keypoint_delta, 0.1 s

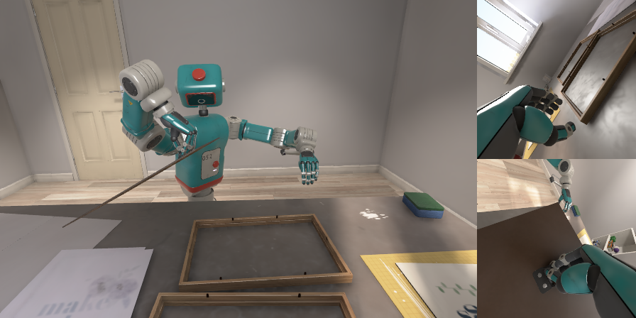R -124 153 494, -14 99 -3, 97 15 19, 0, tips 12 30 80, 13 31 82, 3 26 79, -8 27 78, -17 30 72. L 178 290 630, -6 91 -40, 15 41 90, 27, tips 10 -12 82, 13 -49 83, 2 -49 82, -8 -49 81, -18 -50 72. Camera 385, -1 32 95, 100 3 0

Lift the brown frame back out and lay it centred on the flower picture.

R492510507483495484489500493t497525482i498481488m501498498r502495497l500500500 L511495512500500498498499498t500501500m500500500
